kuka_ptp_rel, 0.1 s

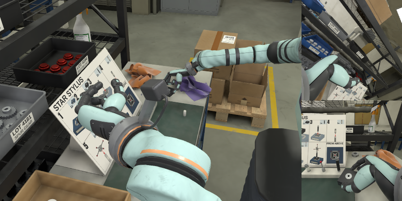R joints 13 61 -19 88 91 -33 42, 514 -371 943, 24 66 -71, 94 -33 0, 25, tips 13 13 104, 13 64 105, 5 37 54. L joints 26 75 17 108 -89 58 -108, 461 306 1400, 23 -97 2, -95 -23 20, 6, tips 13 -26 104, 13 -52 105, 5 -37 63. Torso joints 340. Base. Camera 284 649 1649, 24 -77 -59, -96 -28 -2

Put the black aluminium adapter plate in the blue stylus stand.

R: GRIP(10.0)
R: SET_middle({middle_x 0.0, middle_y 1.0, middle_z -1.5})
L: GRIP(6.0)
